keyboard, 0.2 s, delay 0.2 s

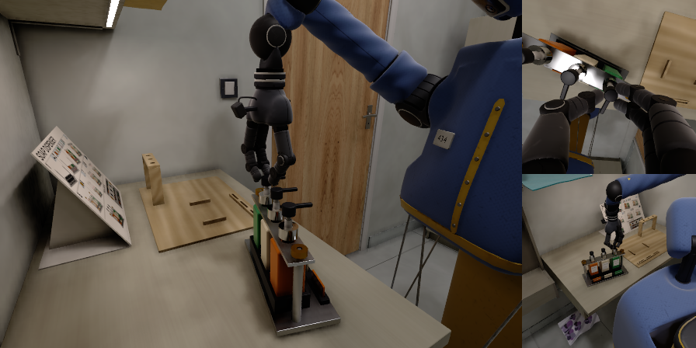R 15 188 570, -1 100 4, -58 -4 81, 17, tips 0 -20 175, 15 20 178, -15 19 177. Base. Camera 401, 0 31 95, 100 0 0

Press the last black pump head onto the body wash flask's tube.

> d10 r13 w2 z26 thumb 0 -2 0 index 0 2 0 middle 0 2 0
